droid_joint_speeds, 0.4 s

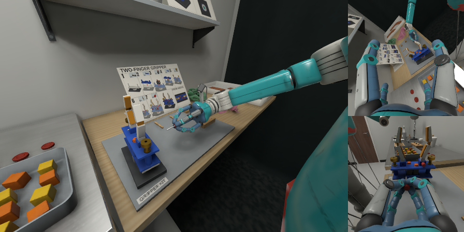R joints 15 71 -47 95 -15 54 -161, 371 -281 986, 17 97 -18, 66 -25 -71, 7, tips 0 -8 123, 10 0 123, 0 12 123, -10 0 123. L joints 51 42 -16 111 -75 77 -114, 419 93 1265, 1 -89 -46, -100 -1 0, 126, tips 0 73 123, 73 0 123, 0 -73 123, -73 0 123. Torso joints 561. Base. Head -42 28. Camera 144 -61 1183, 66 -59 -47, -67 -74 0

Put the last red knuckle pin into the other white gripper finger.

[-0.20, -0.53, 0.35, -0.05, -0.32, 0.07, 0.12, 1.00, 0.000, 0.000, 0.000, 0.000, 0.003, 0.000, 0.000, 0.000, 0.000, -0.002, 0.003, 0.002, 0.00, 0.00, 0.00, 0.00, 0.00, 0.00, 0.00, 0.00, 0.000, 0.000, 0.000, 0.000, 0.000, 0.000, 0.000, 0.000, 0.000, 0.000, 0.000, 0.000, 0.001, 0.000, 0.000, 0.000, 0.00, 0.00]
